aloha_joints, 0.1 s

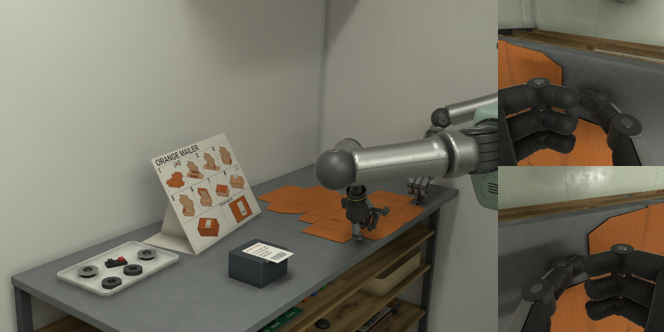R joints 105 61 -122 101 -56 21 34, 499 -294 17, -3 37 -93, -12 92 37, 0, tips 0 -1 146, 23 11 108, 0 11 109, -23 11 108. L joints 78 56 -89 123 -65 -4 71, 438 145 18, 5 -37 -93, -12 92 -37, 0, tips 0 2 146, 23 -11 109, 0 -11 108, -23 -11 109. Torso joints 658. Base. Camera -543 1649 721, 67 -69 -27, -71 -70 2
[1.368, 0.978, -1.549, 2.142, -1.142, -0.064, 1.245, 0.00, 0.000, 0.002, 0.146, 0.023, -0.011, 0.109, 0.000, -0.011, 0.108, -0.023, -0.011, 0.109, 1.826, 1.059, -2.137, 1.763, -0.986, 0.372, 0.602, 0.00, 0.000, -0.001, 0.146, 0.023, 0.011, 0.108, 0.000, 0.011, 0.109, -0.023, 0.011, 0.108, 0.658, 0.000, 0.000, 0.000]

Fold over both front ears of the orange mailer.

[1.357, 0.938, -1.553, 2.142, -1.144, -0.088, 1.288, 0.02, 0.000, 0.009, 0.149, 0.023, -0.012, 0.109, 0.000, -0.011, 0.108, -0.023, -0.012, 0.109, 1.817, 1.047, -2.137, 1.764, -0.989, 0.373, 0.607, 0.01, 0.000, -0.007, 0.149, 0.023, 0.011, 0.108, 0.000, 0.012, 0.109, -0.023, 0.011, 0.108, 0.658, 0.000, 0.000, 0.000]
